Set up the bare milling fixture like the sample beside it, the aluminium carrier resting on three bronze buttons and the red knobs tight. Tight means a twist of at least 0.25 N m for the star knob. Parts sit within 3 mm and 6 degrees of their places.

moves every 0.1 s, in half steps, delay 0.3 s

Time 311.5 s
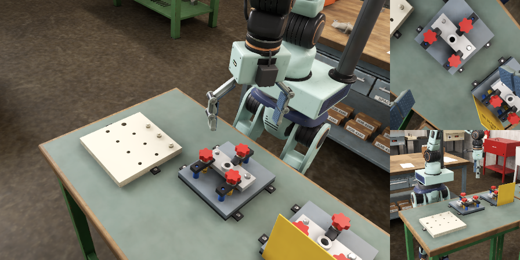C540 R538606381500600500598500521138e575501454

done
